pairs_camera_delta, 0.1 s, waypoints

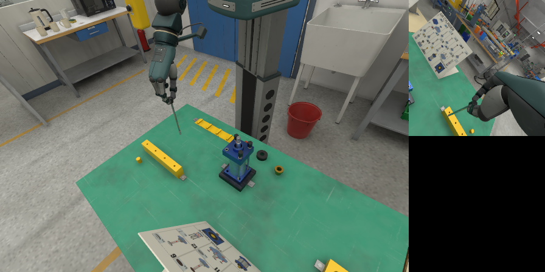R -99 -110 557, 10 69 72, -44 68 -59, 3, tips 16 34 124, 16 59 125, 7 45 63. Base. Camera 645, -11 -68 -72

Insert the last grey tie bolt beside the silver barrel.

position x=+66 y=+1 z=-44 rotation rx=-0.8 ry=-5.0 rz=-5.8 grip=-3 thumb thumb_x=+1 thumb_y=+6 thumb_z=-2 index index_x=+1 index_y=-6 index_z=-2 middle middle_x=+0 middle_y=+0 middle_z=+0 | base forward=+0 left=+0 turn_left=+0.0
